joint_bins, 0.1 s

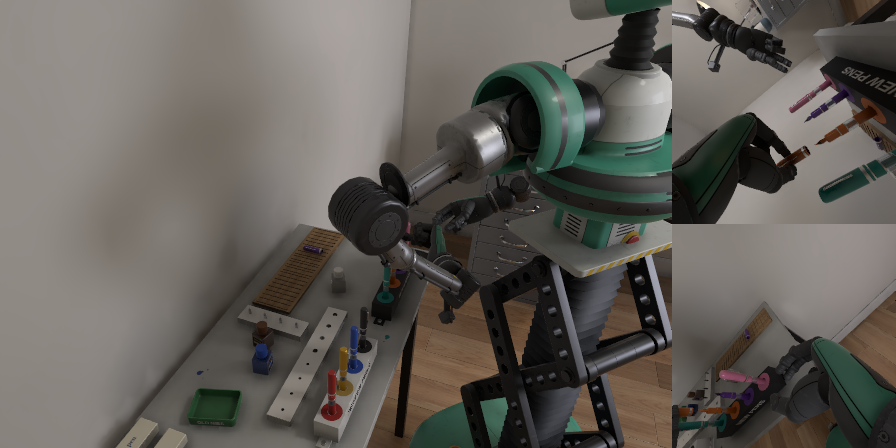R joints 66 34 -120 101 120 15 41, 332 93 104, -29 91 -29, 90 16 -40, 27, tips 15 26 124, 24 68 125, 6 67 125, -10 40 66, -22 39 60. L joints -26 77 -61 127 -98 -79 42, 239 281 175, 87 50 -1, -50 87 0, 4, tips 16 -32 124, 16 -58 126, 6 -45 63, -10 -43 56, -22 -42 51. Torso joints 355. Base. Camera -600 816 840, 77 -35 -54, -41 -91 0

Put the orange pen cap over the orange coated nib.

128 128 128 128 128 128 128 72 128 128 128 128 128 128 128 128 128 128 128 128 128 128 128 129 125 128 125 126 128 129 0 128 128 128 128 128 128 128 128 128 128 128 128 128 128 128 128 128 128 128
